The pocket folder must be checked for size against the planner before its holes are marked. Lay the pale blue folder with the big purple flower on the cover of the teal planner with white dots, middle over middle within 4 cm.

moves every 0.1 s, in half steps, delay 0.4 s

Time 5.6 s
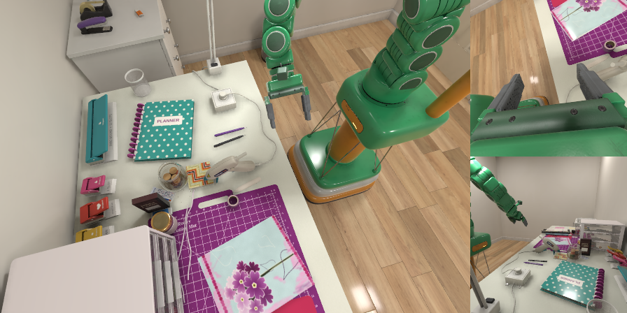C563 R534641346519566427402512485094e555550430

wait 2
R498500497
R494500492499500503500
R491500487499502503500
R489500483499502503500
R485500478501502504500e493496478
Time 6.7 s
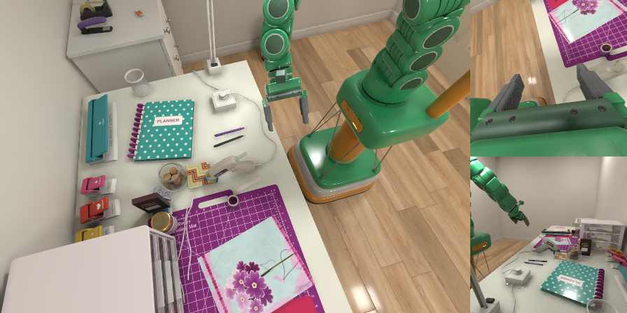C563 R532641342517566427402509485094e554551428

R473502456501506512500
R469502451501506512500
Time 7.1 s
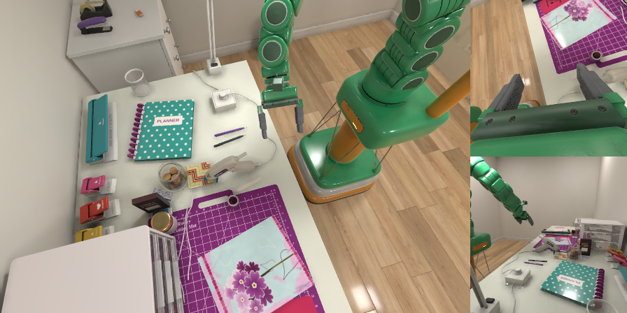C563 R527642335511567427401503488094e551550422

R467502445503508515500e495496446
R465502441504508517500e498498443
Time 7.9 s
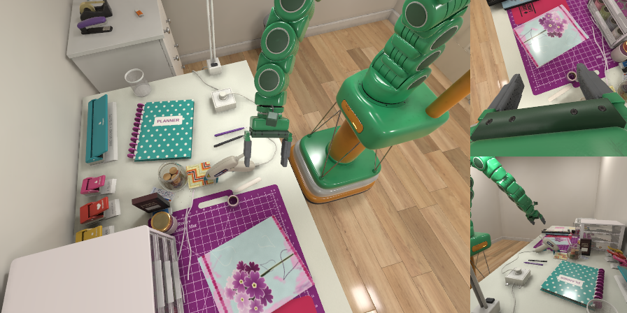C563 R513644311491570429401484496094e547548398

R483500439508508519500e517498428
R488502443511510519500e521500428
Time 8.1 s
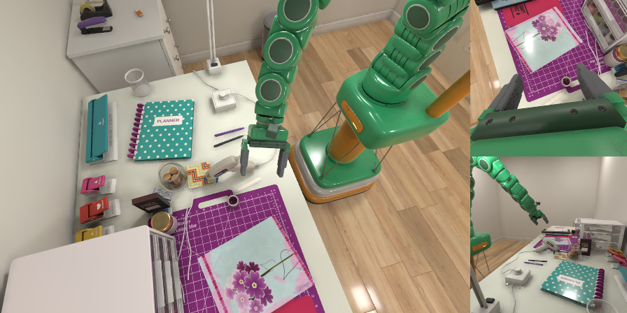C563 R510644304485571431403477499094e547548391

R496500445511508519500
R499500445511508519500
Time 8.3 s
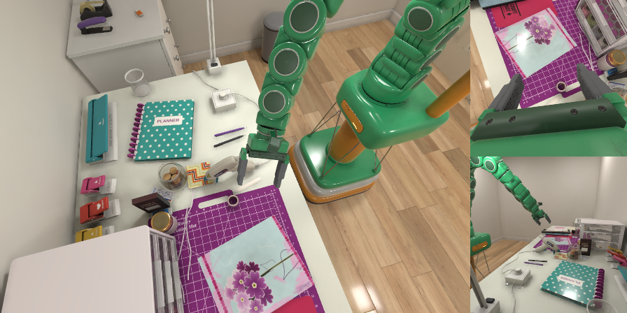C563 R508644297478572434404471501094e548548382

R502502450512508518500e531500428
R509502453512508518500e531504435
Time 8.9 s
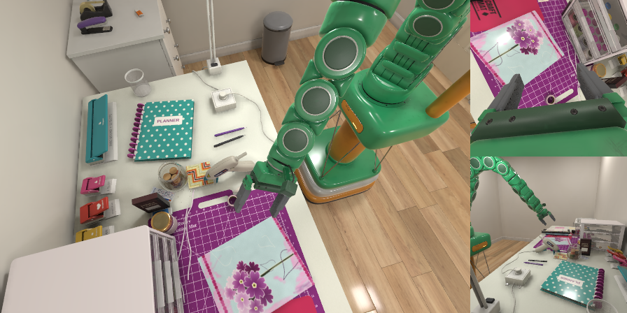C563 R505644280459573445412453504094e556546358

R529496468515506514500
R531496472513506513500
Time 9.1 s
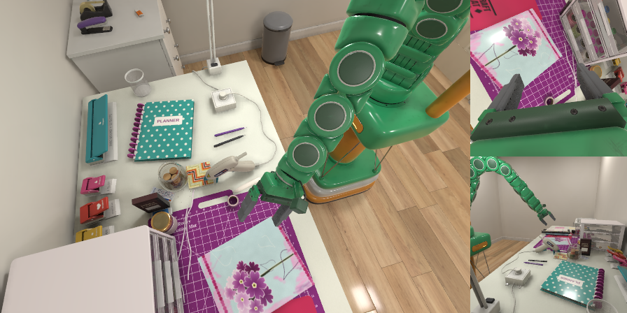C563 R507645275452573451415447503094e560547349

R535496474513506513500
R536494478513506513500
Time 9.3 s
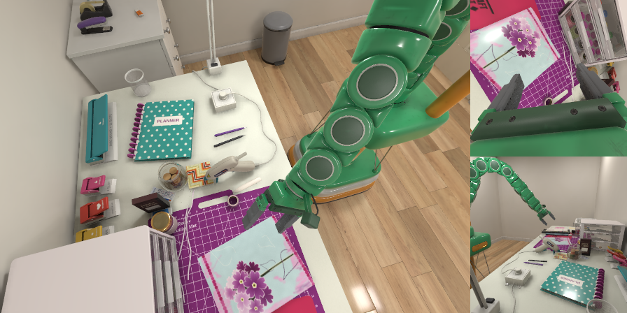C563 R510645270447573456419442502094e565547342

R538496481512504511500
R537496487512504511500
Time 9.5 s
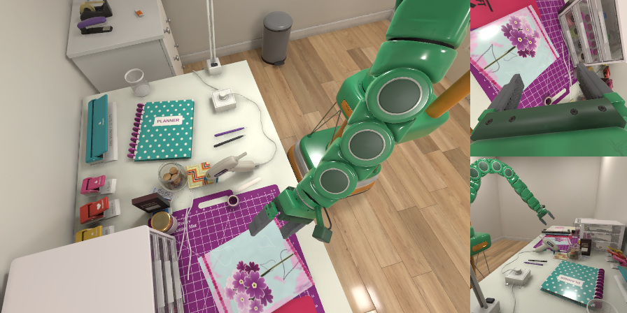C563 R515645266442572462422437500094e573547332

R538498489514504510500e549502462
R538498491513504508500e549500465
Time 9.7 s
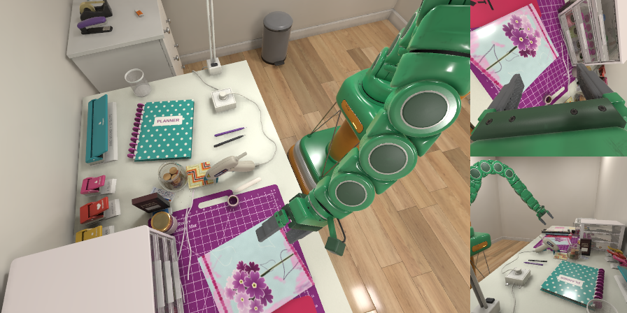C563 R518645264439571466425434499094e576547329

R537498494512502507500e545500470
R535498495509502506500
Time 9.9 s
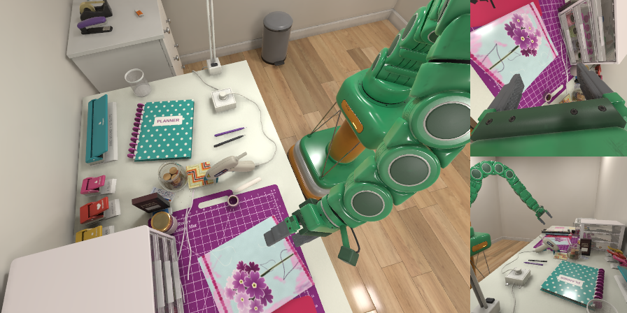C563 R522644263435570470427432497094e581547325

R531498496509504506500
R528498498509504506500
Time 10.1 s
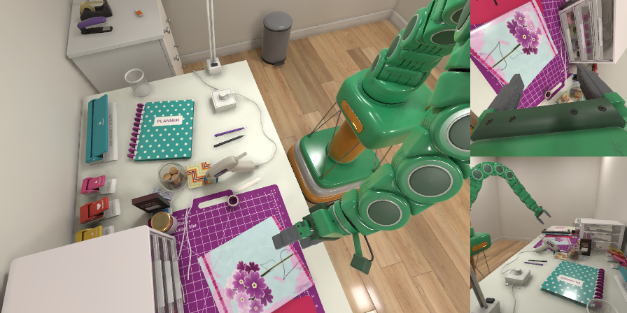C563 R526644262433569475429429494094e586547321

R526500499508502504500e529502483
R522500500507502503500e526500485
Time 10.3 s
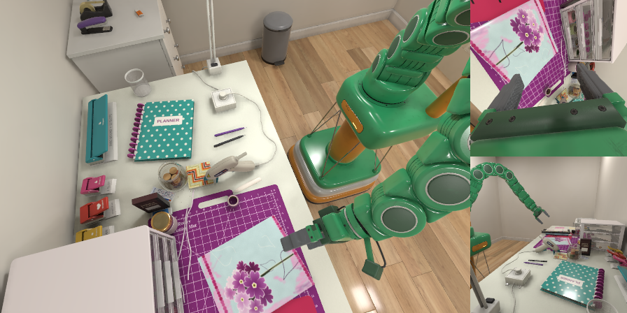C563 R530644261431569478431428492094e591547318

R517498500506502501500e519500489
R514498500504500502500e514500493
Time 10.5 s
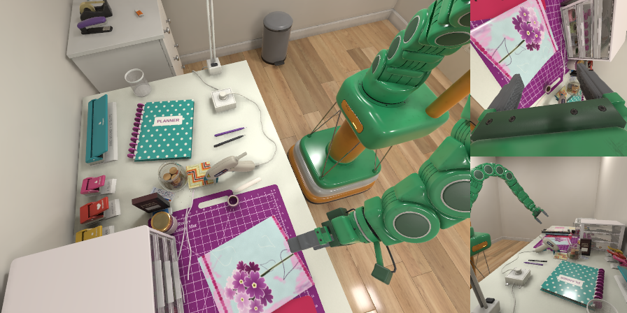C563 R533643260429568481433427490094e595547316

R509500499e508502494
Re503502498
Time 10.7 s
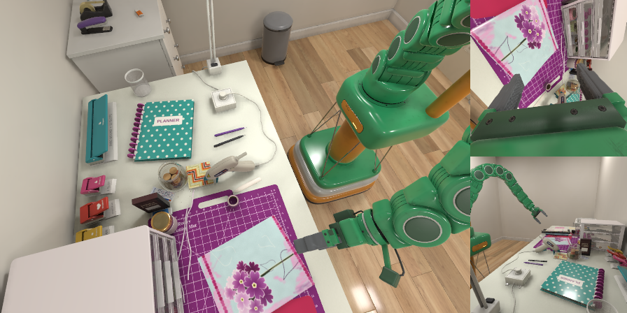C563 R537643260428567484434426489094e600547313

hold
hold
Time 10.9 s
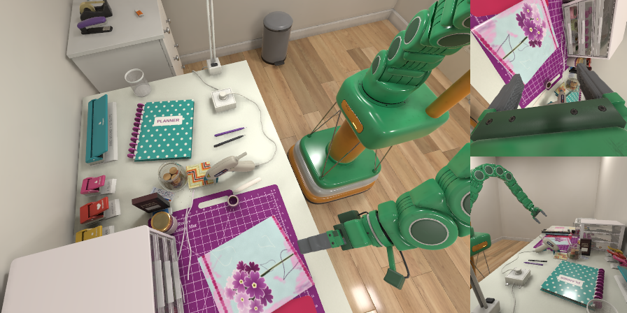C563 R538643260428567485434426488094e600547312

R485528496501500502470
R468558492501500504500
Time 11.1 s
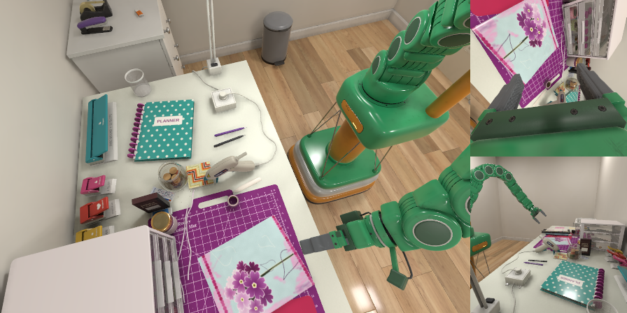C563 R539643260427567485434426487094e602547312

R457576490499500506500
R451584488497500507500
R449590486497500507500
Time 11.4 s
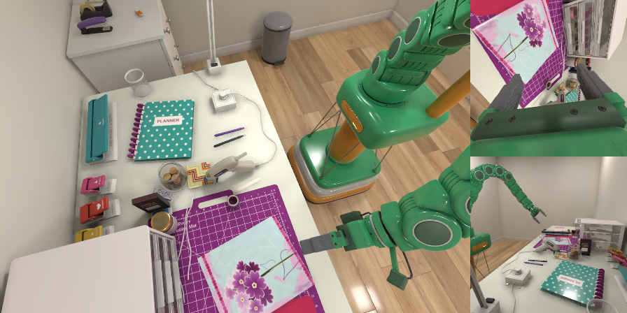C563 R538644260427567485435425487093e601549310

R450590483497500507500
R451590485497500507500
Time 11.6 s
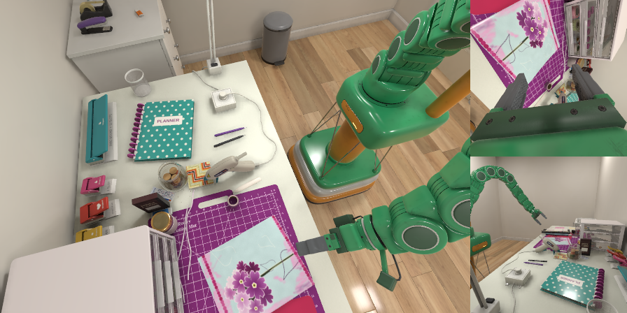C563 R535650259426566486435425487072e600552308

R452584486497498507500e481590457
R464574490499498506500
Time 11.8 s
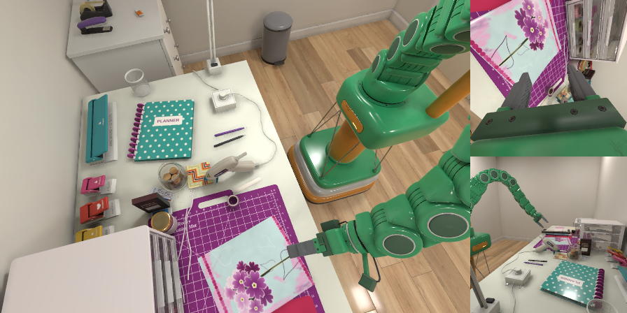C563 R530659258424564486437423488064e598561302

R477560491
R487546495
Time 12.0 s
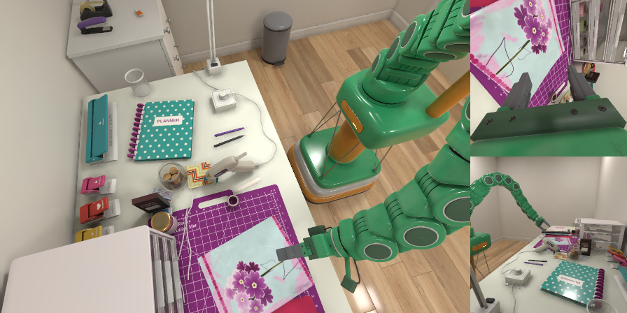C563 R524669256423562486439422488064e595570296

R494532499
R518514505
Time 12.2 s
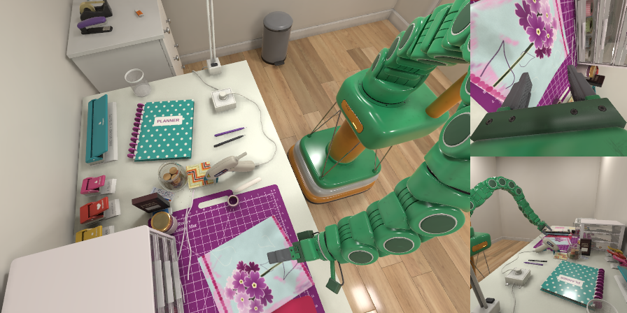C563 R518681255421560485442420489064e592584289

R542512512
R566512518
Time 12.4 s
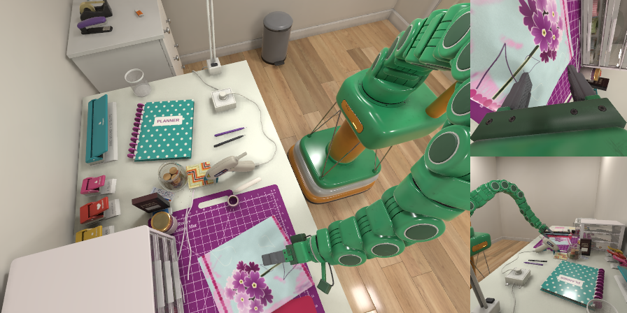C563 R516687254421559485442419488064e590589287

R578512522
R581512523
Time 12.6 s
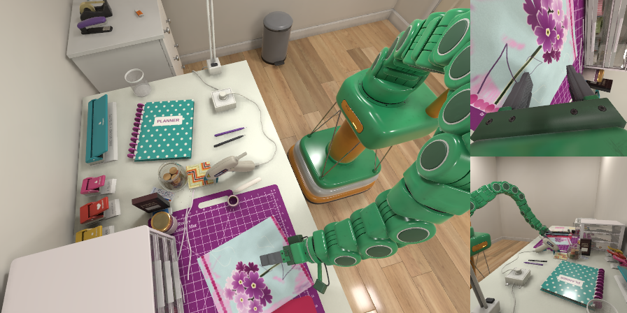C563 R515689254420559485442419489060e591590287

R582512524
R582512524
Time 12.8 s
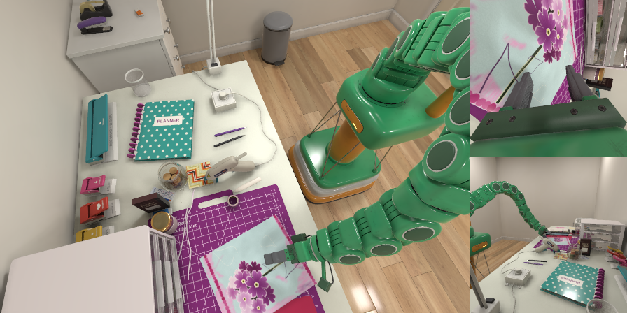C563 R521689255420558484443419489059e598589287

R578512522
R568512519e560502500
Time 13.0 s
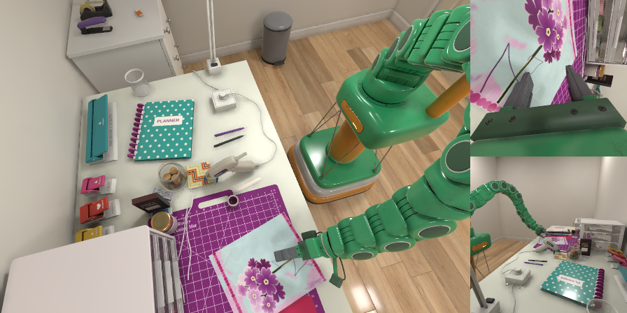C563 R530689257420558484443418489060e606588287

R554510516
R531510510
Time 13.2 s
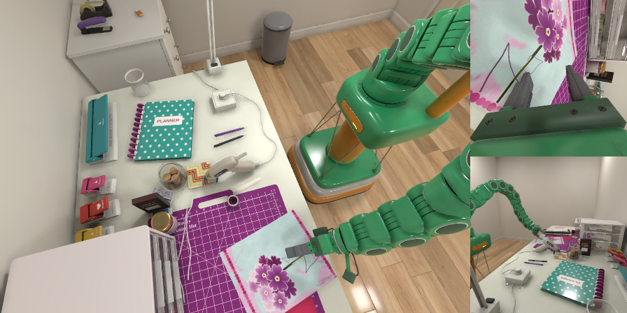C563 R536689259420558484443418489059e610588287

R512510504
hold
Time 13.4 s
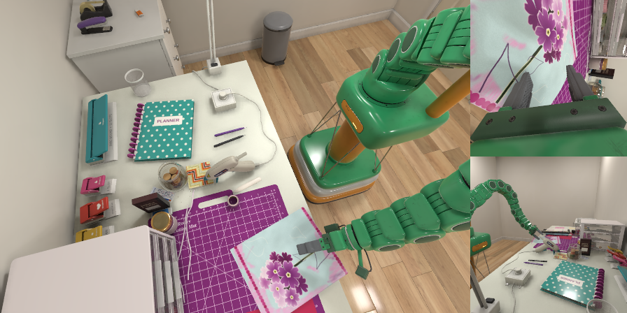C563 R547689262420558484443418489060e621587288

hold
R507484503500500500500
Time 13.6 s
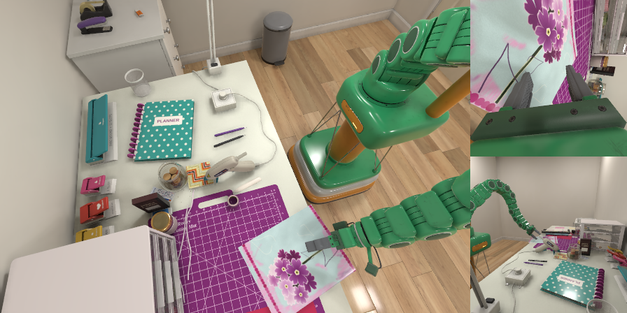C563 R551689263420558484443418489060e624587288

R516462506499500503500
R544458511499500506500
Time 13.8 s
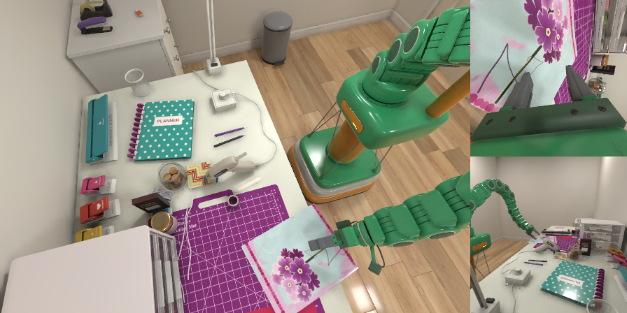C563 R552689264420558484443418489059e625587288

R574470520500500507500
R589490524500500510500
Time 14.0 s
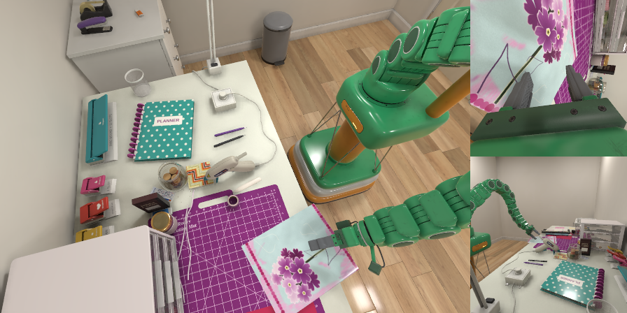C563 R552689264420558484443418489062e625587288

R587508526499502513500e600528502
R571530520497502514500
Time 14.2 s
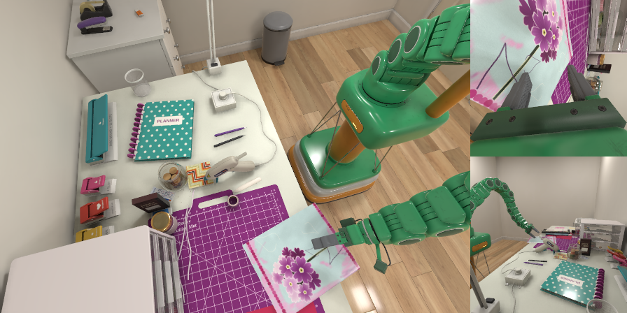C563 R555684265419556484445417489064e627584289

R549550512496502512500
R518554505498500511500
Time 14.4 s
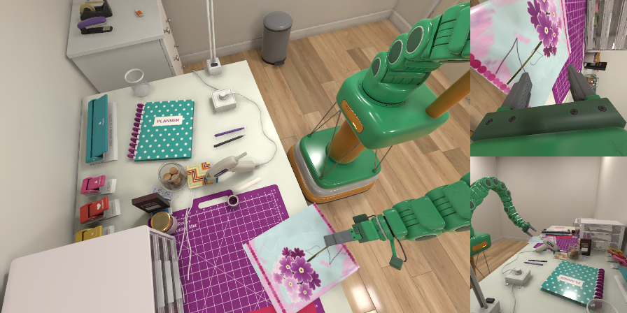C563 R567682268417553483448415490064e640582292

R488548496500500510500
R457532493
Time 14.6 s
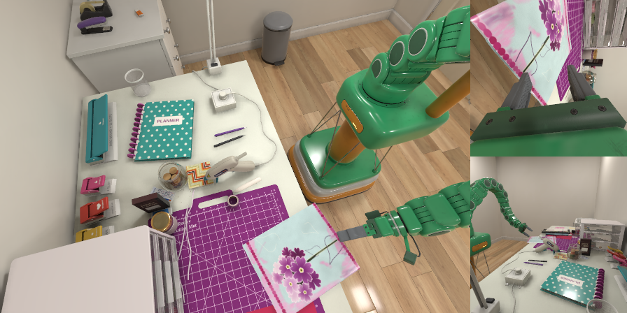C563 R573683269415550483451413490064e646584292

R437512489
R448502491
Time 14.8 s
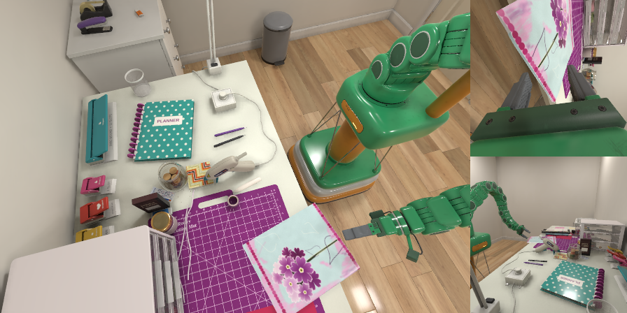C563 R577691270412544482457410492064e655597288

R472498495500500500460
R486496497500500500460
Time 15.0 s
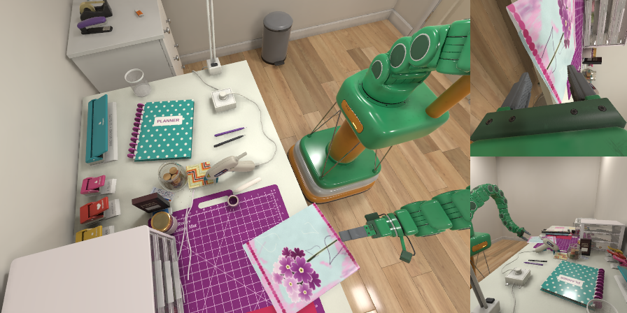C563 R575695270411542483458409492064e655600287

R492498498500498500460
R497500499500498500460
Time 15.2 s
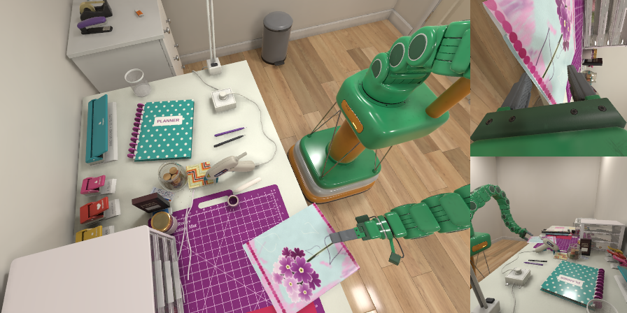C563 R568695269411542483459409492064e649602285

hold
hold
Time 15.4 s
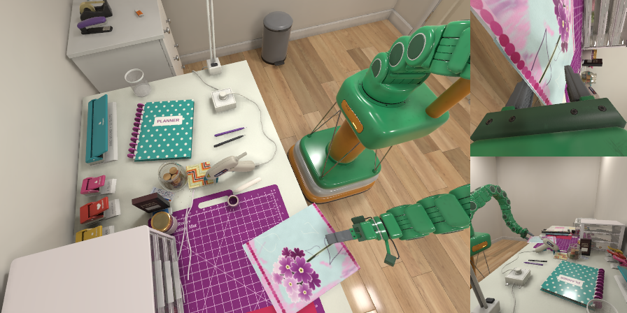C563 R565695268411542483459409492047e645602285

hold
hold
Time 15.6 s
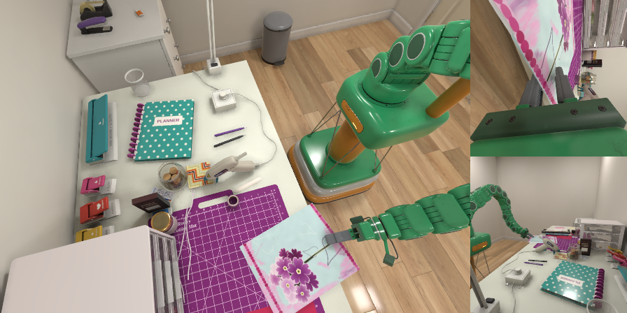C563 R565695268411542482459409492019e645602285

hold
R497468499
